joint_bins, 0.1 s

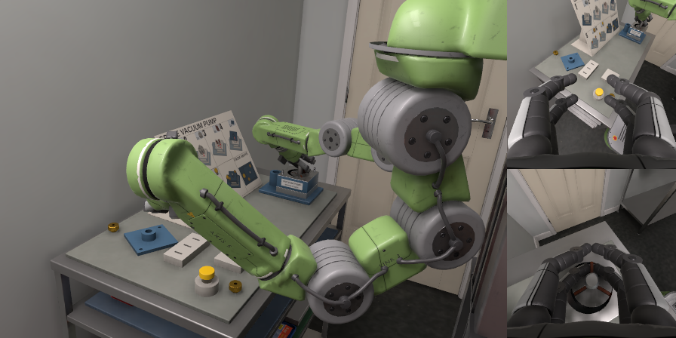R joints 24 20 52 15 -16 -110 -141, 480 -585 118, -35 -70 -62, -90 44 2, 0, tips 19 -6 146, 18 8 146, -18 9 146, -18 -9 146. L joints 34 -24 69 88 129 -152 103, 457 201 301, 43 -71 -56, -84 -54 5, 43, tips 18 30 146, 18 -30 147, -18 -30 147, -18 30 147. Torso joints 763. Base. Camera 25 784 644, 41 -84 -36, -89 -46 5

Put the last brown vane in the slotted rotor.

128 128 128 128 128 128 128 24 128 128 128 128 129 128 128 128 128 128 127 128 128 128 128 128 128 128 128 88 128 128 128 128 128 128 128 128 128 128 128 128 128 128 128 128
